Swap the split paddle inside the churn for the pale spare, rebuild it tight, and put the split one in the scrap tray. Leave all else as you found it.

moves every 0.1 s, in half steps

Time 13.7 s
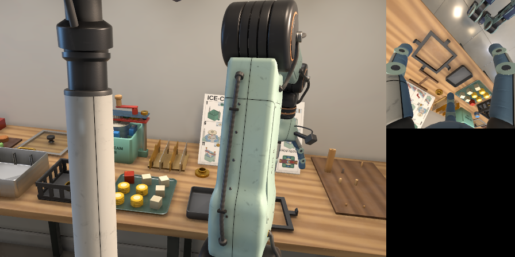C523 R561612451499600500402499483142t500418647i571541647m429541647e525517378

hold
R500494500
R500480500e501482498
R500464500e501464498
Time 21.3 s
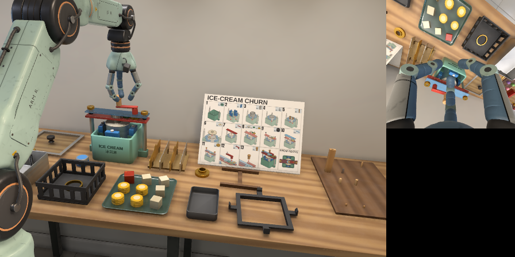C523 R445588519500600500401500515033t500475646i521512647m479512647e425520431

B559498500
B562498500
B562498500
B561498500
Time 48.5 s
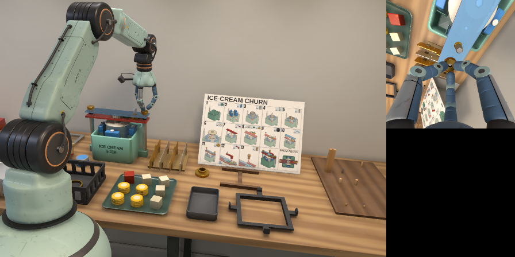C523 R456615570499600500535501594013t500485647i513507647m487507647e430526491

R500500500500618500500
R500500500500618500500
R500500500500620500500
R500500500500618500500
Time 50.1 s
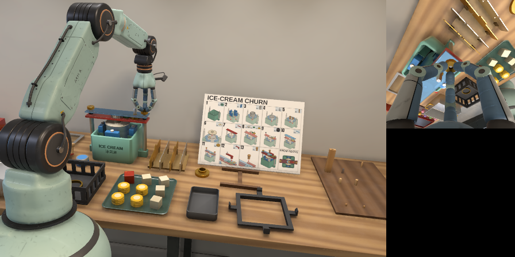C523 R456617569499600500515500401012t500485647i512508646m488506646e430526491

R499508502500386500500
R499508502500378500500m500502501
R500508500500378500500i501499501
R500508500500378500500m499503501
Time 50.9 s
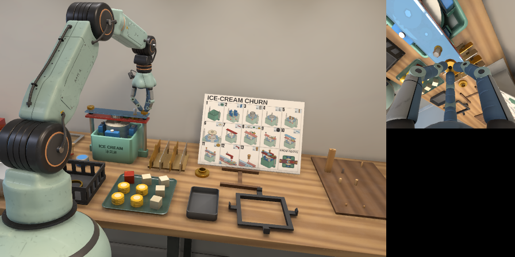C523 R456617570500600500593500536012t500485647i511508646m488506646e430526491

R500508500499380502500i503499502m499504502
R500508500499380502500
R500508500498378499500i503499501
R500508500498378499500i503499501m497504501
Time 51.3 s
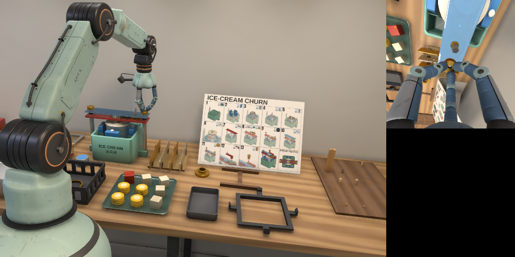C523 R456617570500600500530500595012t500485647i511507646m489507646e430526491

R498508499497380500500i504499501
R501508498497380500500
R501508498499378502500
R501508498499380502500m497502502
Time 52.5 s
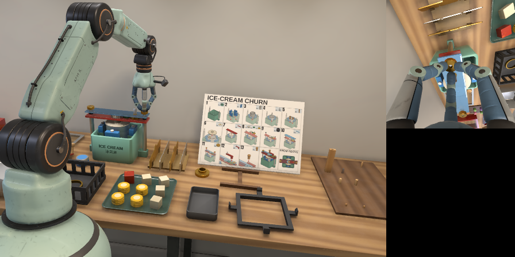C523 R455616569499600500431499427014t500485647i512509647m488508647e430526491

R502500501500426500500i504496502m495500502
R503492503
R502492501i502498501m498500501
Ri498500499m502499499
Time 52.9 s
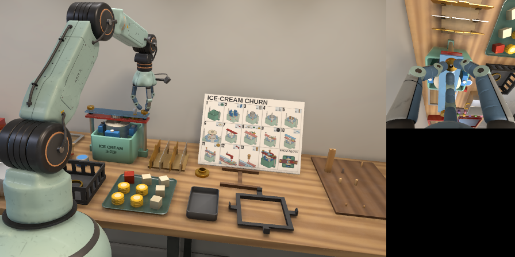C523 R456615570499600499448499415017t500485647i516505648m484508648e430526491

Ri497502498m503499498
hold
R500500500500508500500i498502499m502500499
R500500500500548500500i499501500
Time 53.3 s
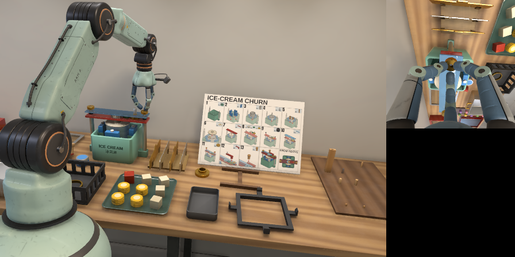C523 R456615570499600500442499419013t500485647i513507646m487507647e430526491

R500500500500594500500
R500500500500614500500
R500500500498618499500
R500500500498620499500
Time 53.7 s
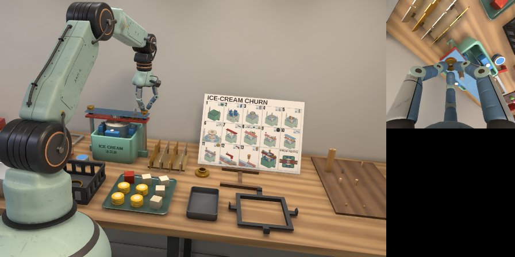C523 R456615570499600499401499490013t500485647i513508647m487507646e430526491

R500500500500618500500
R500500500500620500500
R500500500500618500500
R500500500501618498500
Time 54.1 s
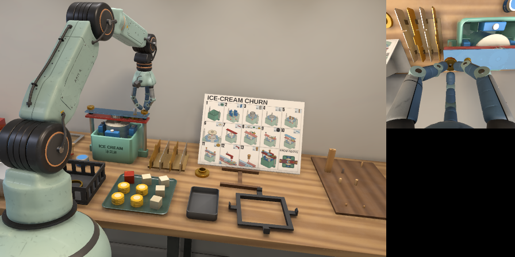C523 R456615570499600499430500572013t500485647i512508647m487507646e430526491

R500500500501620498500
R500500500500618500500
R500500500500616500500
R500500500500618500500
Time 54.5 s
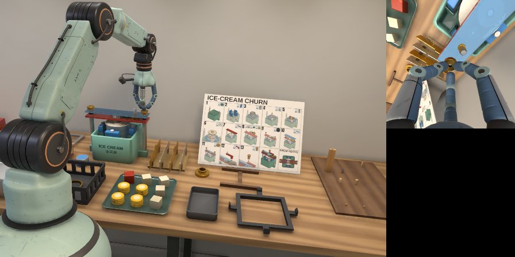C523 R456615570500600499513501599013t500485647i512508647m487507646e430526490

R500500500500618500500
R500500500500618500500
R500500500500618500500
R500500500500618500500
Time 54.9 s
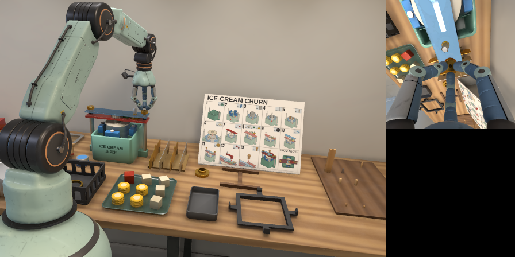C523 R456615570499600499585501552013t500485647i512508647m487507646e430526491

R500500500501618498500
R500500500501620498500
R500500500500620500500
R500502500500618500500
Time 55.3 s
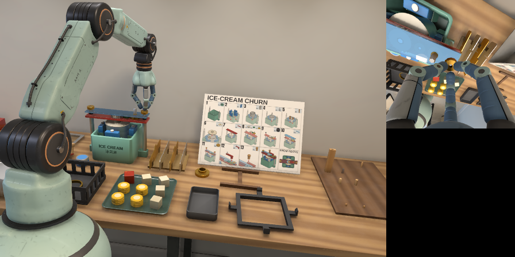C523 R456615570499600499594500465013t500485647i512508647m487507646e430526491

R500502500501616498500
R500500500501620498500
R500498500500620500500
R500500500500616500500
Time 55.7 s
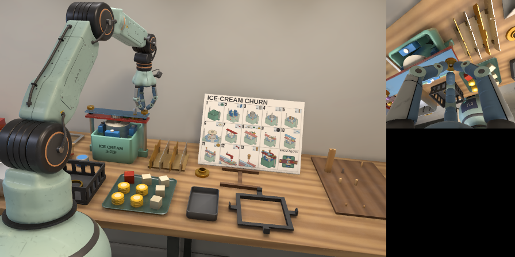C523 R456615570499600499531500405013t500485647i512508647m487507646e430526491

R500502500500612500500
R500510500500570500500
R500516500500516500500
R500512500500454500500
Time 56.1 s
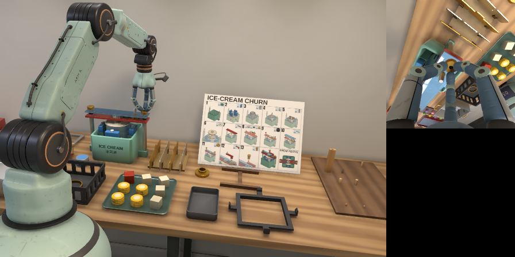C523 R456617570499600500497499400013t500485647i512508646m488507646e430526491

R500508500500406500500
R500508500500384500500
R500506500500380500500i502498501
R500506500500378500500i503498501m499502501
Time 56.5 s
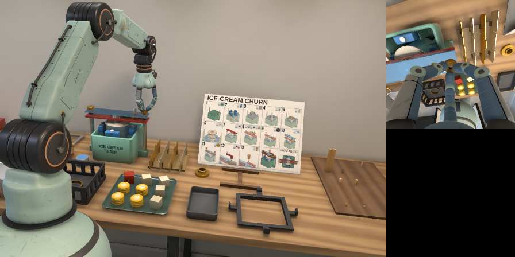C523 R456617569500600500573500431011t500485647i510508646m488505646e430526491

R500506500499378502500i504498502m499503502
R502506501499380502500m499504502
R502506501500378500500i504499502
R502508501500378500500i505500502m499505502
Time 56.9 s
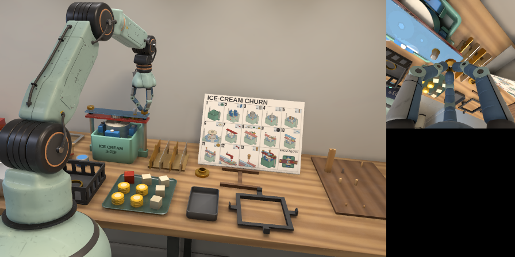C523 R456617569499600500600501503011t500485647i511506646m488505646e430526491

R502508501500378500500
R500508503499378502500m499506502
R500508503499380502500i505501502m499507502
R500508503500380500500i506501502
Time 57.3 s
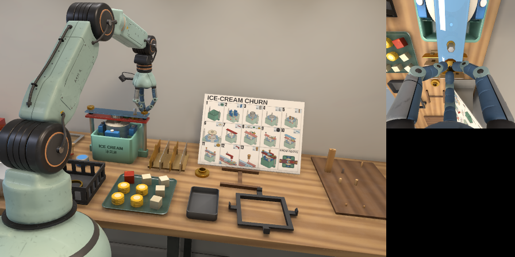C523 R456617569499600500551501586011t500485647i511505646m488504646e430526491

R499508502500380500500i506502502m498508502
R499506502498378499500
R499506502497378500500i506503503m498509503
R499508502499380502500
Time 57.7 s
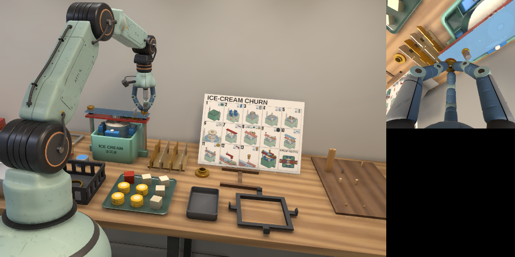C523 R456616570499600500464500593012t500485647i512507646m489508646e430526491

R500508500499378502500m497506502
R498508499500378500500m496505502
R497508500498378499500
R500508500498380499500m496503502
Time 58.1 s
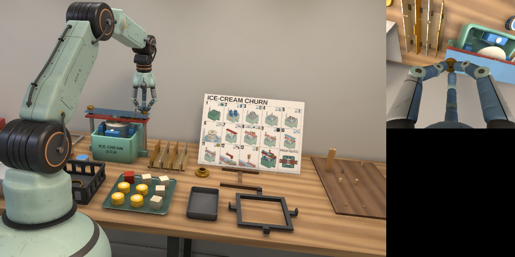C523 R455616570500600500404500529015t500485647i512508647m487512648e430526491

R500508500497378500500m497501502
R501508498499380502500m501496499
R501508498500378500500m502495498
R503508500500378500500
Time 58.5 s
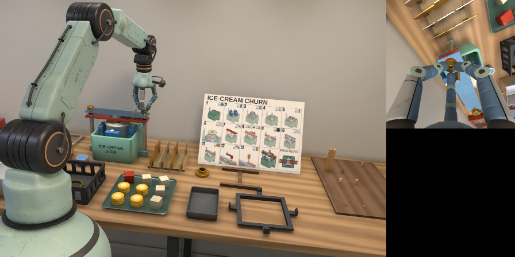C523 R455616569499600499418499443014t500485647i512509647m487508647e430526491

R502506501500388500500i506499502
R502498501500430500500
R502492501i506498502
R503492500500494500500
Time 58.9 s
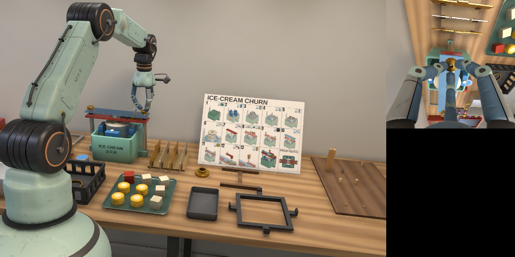C523 R456615570499600499448499415016t500485647i517507648m487508647e430526491

Ri497500499
R500498500i495500498
hold
R500500500500508500500
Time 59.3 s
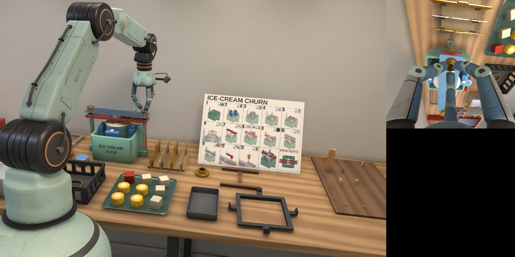C523 R456615570499600499448499415014t500485647i513507647m487508647e430526491

R500500500501550498500
R500500500501594498500
R500500500500614500500
R500500500500618500500
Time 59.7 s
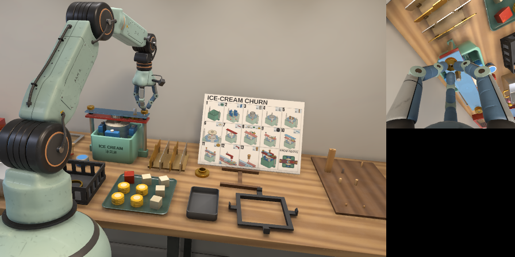C523 R456615570499600499405499468014t500485647i513507647m487508647e430526490

R500500500500618500500
R500500500500618500500
R500500500500618500500
R500500500500618500500
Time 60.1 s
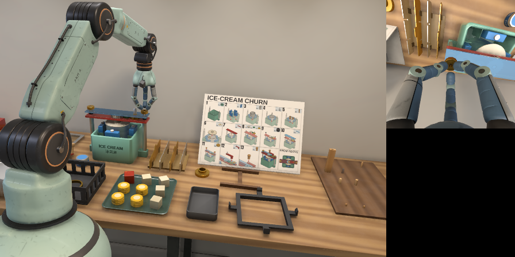C523 R456615570499600499416500555014t500485647i513507647m487508647e430526490

R500500500500616500500
R500500500500618500500
R500502500500620500500
R500502500500616500500
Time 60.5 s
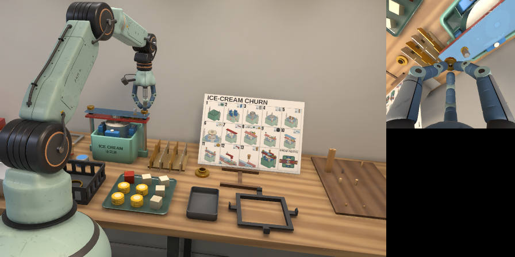C523 R456615570499600499490501600014t500485647i513507647m487508647e430526490

R500500500500618500500
R500500500500620500500
R500500500500620500500
R500500500500620500500
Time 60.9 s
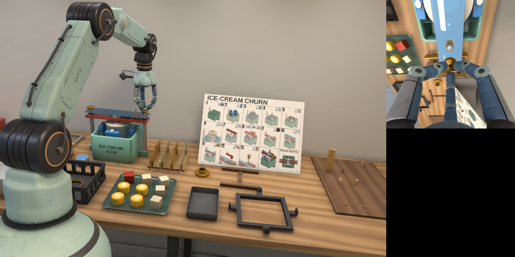C523 R456615570499600499572501569014t500485647i513507647m487508647e430526491

R500500500501616498500
R500500500501618498500
R500500500500620500500
R500500500500620500500
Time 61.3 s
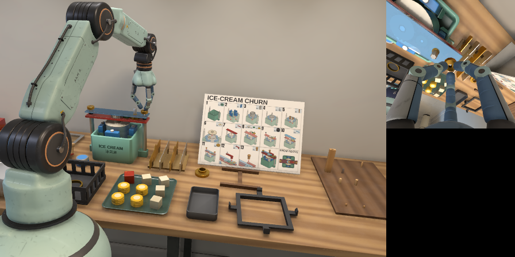C523 R456615570499600499599501486014t500485647i513507647m487508647e430526490

R500500500500618500500
R500500500500618500500
R500500500500620500500
R500500500500618500500
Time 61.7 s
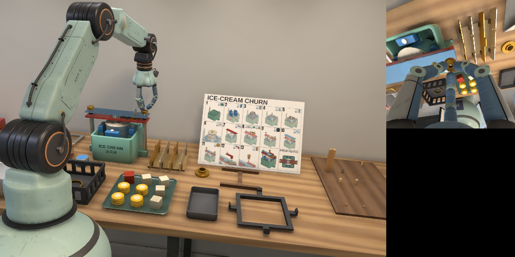C523 R456615570499600499551500414014t500485647i513507647m487508647e430526491

R500500500500616500500
R500502500500610500500
R500508500500568500500
R500516500498516499500
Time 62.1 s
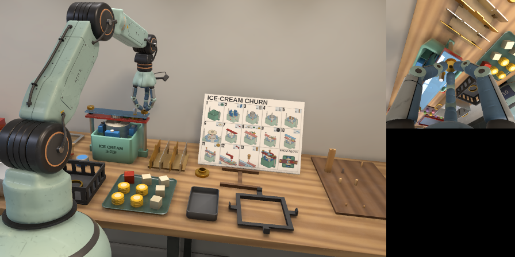C523 R456616570499600499491499400014t500485647i513507647m487508647e430526491

R499512502498454499500
R497508500500406500500
R499506502502384501500
R500506500500380500500i500499501m500501501
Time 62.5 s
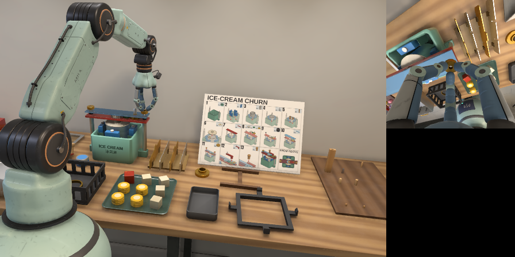C523 R456616570499600500556500417013t500485647i512509646m487506646e430526491

R500506500500380500500
R500506500499378502500i501498501
R500508500499380502500m500502501
R499508502499378502500
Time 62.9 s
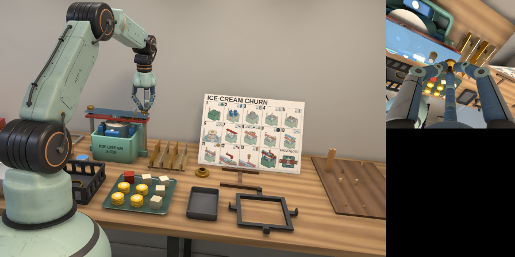C523 R456616570499600500600501491012t500485647i511508646m488506646e430526491

R497508500499380502500i502498501
R498508499499378502500m499503501
R500508500500378500500i503497501
R500508500500380500500
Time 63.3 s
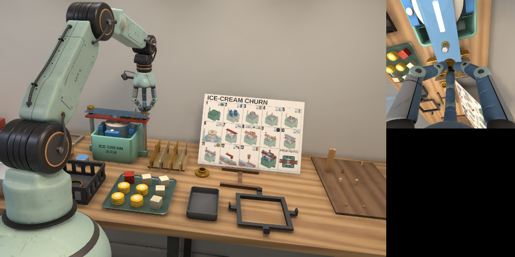C523 R456616570500600500568500573012t500485647i511507646m488506646e430526491

R498508499497380500500m499503502
R498508499497380500500i503498501m498503502
R501508498497378500500i503498501
R501508498497380500500m498504501
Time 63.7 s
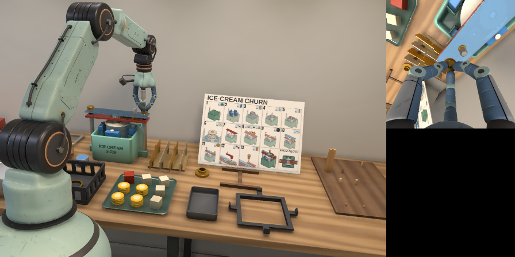C523 R456616570499600500486500599012t500485647i512507646m489507646e430526491

R501508498499380502500i503498501
R501508498500380500500m497503501
R501508498498378499500m497503502
R500508500498380499500i503499501m497502502
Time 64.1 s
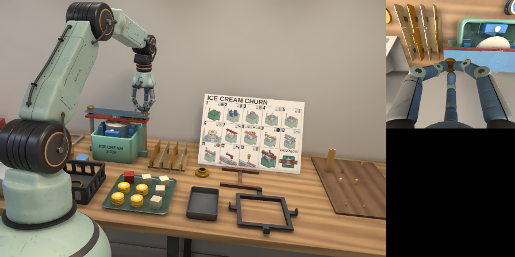C523 R455616570499600500414500551013t500485647i513507647m488509646e430526491

R500508500498380499500
R501508498500378500500m496501502
R501508498499380502500
R503506500498386499500i502499501
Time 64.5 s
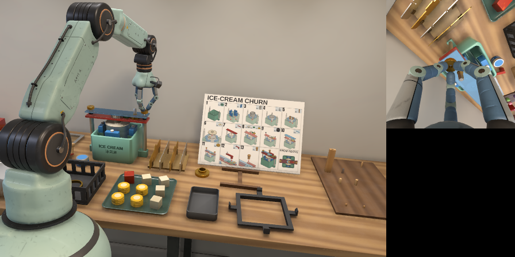C523 R456616570499600500406499465013t500485647i513507647m488507647e430526491

R500498500498430499500
R500490500500474500500
R500490500500494500500i499500500m499501500
Ri498501500m502499499
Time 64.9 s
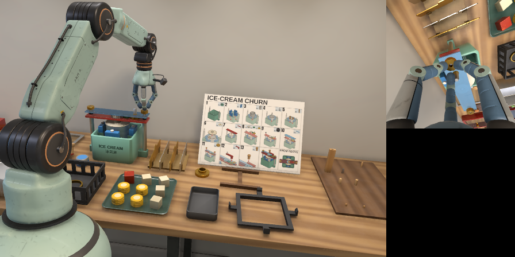C523 R456615570499600499416499446016t500485647i514506647m485509648e430526490

R500500500
Ri499501499
R500500500500506500500m501499499
R500500500500542500500
R500500500500582500500
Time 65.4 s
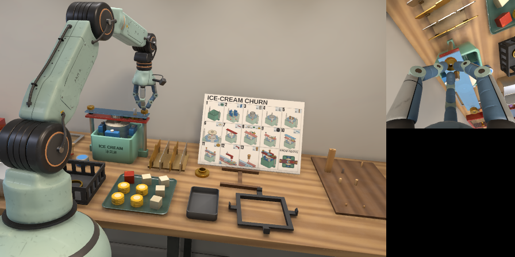C523 R456615570499600499409499458013t500485647i513507646m487507647e430526490

R500500500500600500500
R500500500500602500500t500494500i505503500m495503500
R500500500500602500500t500490500i509505500m491505500
R500500500500596500500
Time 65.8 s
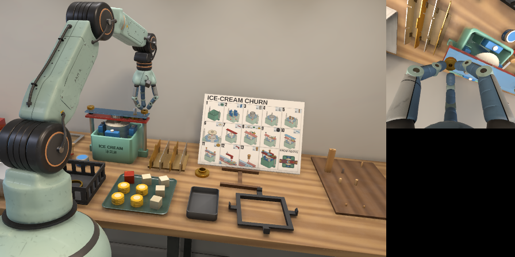C523 R456615570499600499405499532022t500480647i516509646m484509646e430526490

R500502500500558500500
R500502500500520500500
hold
hold
R500502500
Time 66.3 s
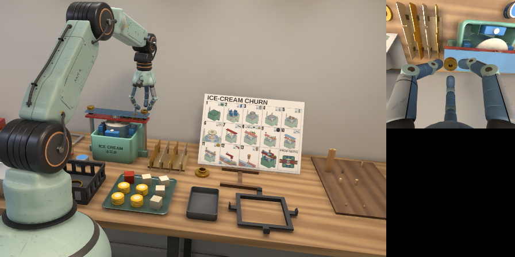C523 R456615570499600500417499556033t500475647i522512646m479512647e430526490

hold
R500502500
hold
R500502500
R500502500
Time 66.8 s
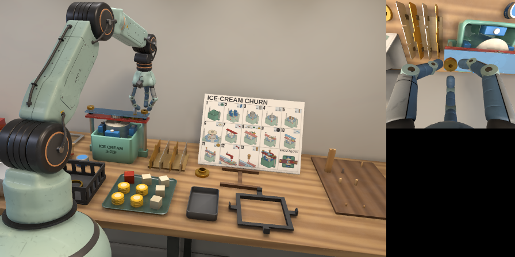C523 R456615570499600500417499556033t500475647i522512646m479512647e430526491

R500508500
R500514500
R500518500
R500516500t500505500i496498500m504498500
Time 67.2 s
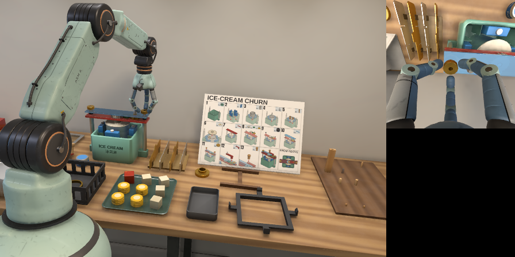C523 R456618570499600499417499556033t500476647i522512646m479512647e430527491

R500510500
R500504500500492500500t500505500i496498500m504498500
R500498500500450500500t500501500i498499500m501499500
R500496500500406500500t500505498i495497498m505497498
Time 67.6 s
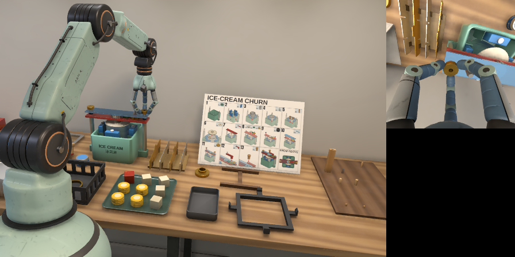C523 R456619569499600499405499532027t500479647i519511647m481511647e430527491

R500496500500388500500t500509496i490494495m510494495
R500496500500392500500t500511495i487492493m514492493
R500498500500432500500
hold
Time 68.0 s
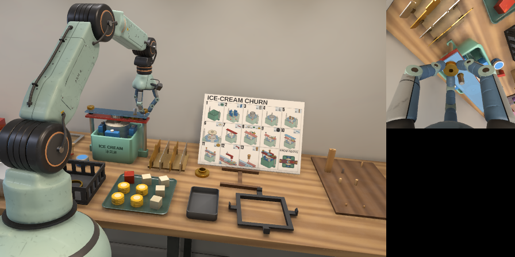C523 R456619570499600499404499471023t500481646i518510646m483510646e430527491

Rm512493494
R500500500500500500500
hold
R500498500
R500486500
R501472498
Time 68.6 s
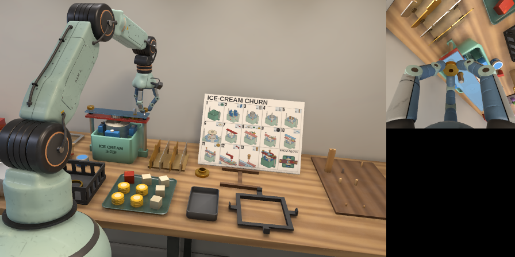C523 R456616570499600499405499470023t500481646i518510646m483510646e430527491

R504460495500504500500
R508458491500512500500
R517476480500528500500
R530502468500542500500
